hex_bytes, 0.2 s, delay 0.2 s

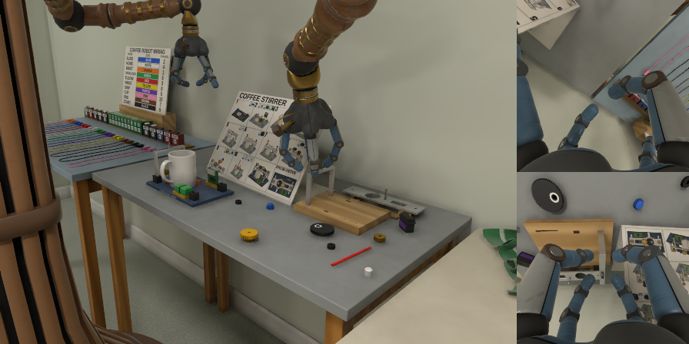R 144 318 1049, 16 96 22, 0 -23 97, 50, tips 0 -35 178, 35 0 179, 0 35 179, -35 0 179. L -241 182 1577, 0 100 0, -76 0 -65, 30, tips 0 25 163, 146 0 158, 0 -25 163, -143 0 160. Base. Camera 452, 0 31 95, 100 -1 0

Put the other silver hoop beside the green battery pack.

8147E98857F3801802C9480081A8007DF7FF8008007E6800820800800800800800800800800D7E800800800800800800800800800800800800800800800
